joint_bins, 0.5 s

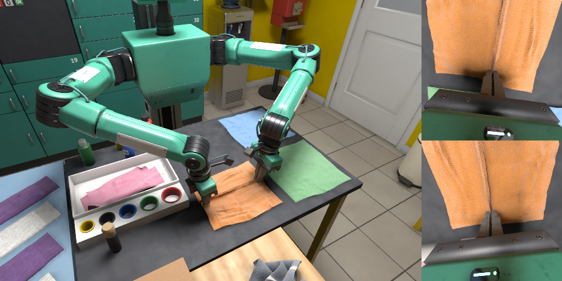R joints 102 28 -113 88 -74 66 -37, 643 -110 15, 0 14 -99, 100 2 0, 3. L joints 99 28 -108 88 -78 69 -32, 641 95 15, 1 -15 -99, -100 -1 -1, 2. Torso joints 502. Base. Camera 1124 -344 667, -70 37 -61, 46 89 1

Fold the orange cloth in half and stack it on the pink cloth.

135 128 128 130 133 132 128 0 134 128 131 129 132 135 130 0 129 128 128 128
